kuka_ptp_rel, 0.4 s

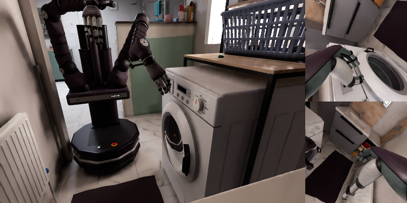R joints -43 20 8 87 -47 68 60, 544 62 1051, 0 0 -100, 100 0 0, 114, tips 15 -24 137, 21 109 141, 4 109 141, -13 110 136, -28 111 118. L joints 22 16 25 119 -87 43 50, 598 341 801, -10 45 -89, -99 2 12, 34, tips 15 -18 139, 21 -67 140, 4 -67 140, -12 -67 136, -27 -71 121. Torso joints 300. Camera 1359 79 1051, -90 25 -36, 27 96 -2

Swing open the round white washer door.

R: PTP_REL {A1 -0.03, A2 -0.05, A3 0.00, A4 0.05, A5 -0.01, A6 0.01, A7 0.03}
L: PTP_REL {A1 -4.25, A2 16.20, A3 -5.03, A4 -9.03, A5 -15.81, A6 6.51, A7 8.84}
L: GRIP(35.3)
